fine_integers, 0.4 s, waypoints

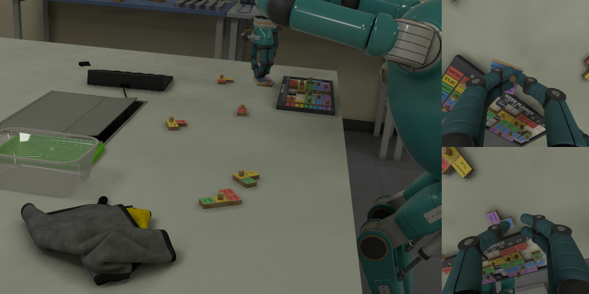R 619 -238 89, -1 0 -100, -8 -100 1, 16, tips 0 -17 145, 12 16 147, -12 16 147. L 567 -24 85, 1 1 -100, 83 -56 0, 2, tips 0 9 145, 12 -9 147, -12 -10 147. Base. Camera -70 1749 539, 36 -86 -36, -91 -41 7
61854,-23762,8864,31340,-1294,-149,1647,0,-1749,14545,1151,1606,14662,-1152,1609,14665,56738,-2396,8472,-27740,-14699,-155,158,0,926,14531,1152,-878,14692,-1152,-1004,14662,0,0,0

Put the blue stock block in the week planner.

61866,-23770,8845,31341,-1293,-149,1685,0,-1758,14543,1152,1664,14661,-1151,1616,14662,45156,-11858,8804,-29619,-10354,-133,0,0,691,14430,1151,-732,14633,-1152,-846,14602,4,18,2
